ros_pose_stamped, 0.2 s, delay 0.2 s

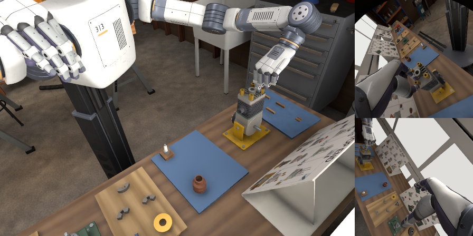R 293 -345 494, 0 0 -100, 100 0 0, 96, tips 15 -12 123, 21 106 124, 4 106 125, -13 107 122, -28 104 102. L 617 86 217, 0 0 -100, 58 81 -1, 2, tips 14 -35 124, 17 -58 126, 7 -45 63, -10 -43 56, -22 -42 51. Base. Camera 659 -577 668, -37 65 -67, 91 41 -10
right_pose: {position: {x: 0.2927, y: -0.3446, z: 0.4944}, orientation: {x: 0.708, y: 0.707, z: 0.000, w: 0.001}}
right_gripper: {position: 0.0960}
right_thumb: {thumb_x: 0.0149, thumb_y: -0.0120, thumb_z: 0.1231}
right_index: {index_x: 0.0211, index_y: 0.1056, index_z: 0.1242}
right_middle: {middle_x: 0.0039, middle_y: 0.1063, middle_z: 0.1253}
right_ring: {ring_x: -0.0125, ring_y: 0.1067, ring_z: 0.1216}
right_little: {little_x: -0.0281, little_y: 0.1044, little_z: 0.1022}
left_pose: {position: {x: 0.6171, y: 0.0864, z: 0.2171}, orientation: {x: -0.306, y: -0.952, z: 0.002, w: 0.002}}
left_gripper: {position: 0.0019}
left_thumb: {thumb_x: 0.0143, thumb_y: -0.0347, thumb_z: 0.1237}
left_index: {index_x: 0.0166, index_y: -0.0583, index_z: 0.1256}
left_middle: {middle_x: 0.0066, middle_y: -0.0448, middle_z: 0.0629}
left_ring: {ring_x: -0.0101, ring_y: -0.0429, ring_z: 0.0557}
left_little: {little_x: -0.0219, little_y: -0.0419, little_z: 0.0510}
base: {forward: 0.0000, left: 0.0000, turn_left: 0.000}

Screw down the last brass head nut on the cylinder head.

right_pose: {position: {x: 0.2923, y: -0.3443, z: 0.4945}, orientation: {x: 0.707, y: 0.707, z: 0.000, w: 0.001}}
left_pose: {position: {x: 0.6178, y: 0.0877, z: 0.2198}, orientation: {x: -0.211, y: -0.978, z: -0.002, w: 0.001}}
left_gripper: {position: 0.0057}
left_thumb: {thumb_x: 0.0145, thumb_y: -0.0313, thumb_z: 0.1238}
left_index: {index_x: 0.0167, index_y: -0.0618, index_z: 0.1253}
left_middle: {middle_x: 0.0066, middle_y: -0.0448, middle_z: 0.0628}
left_ring: {ring_x: -0.0101, ring_y: -0.0419, ring_z: 0.0557}
left_little: {little_x: -0.0213, little_y: -0.0412, little_z: 0.0509}
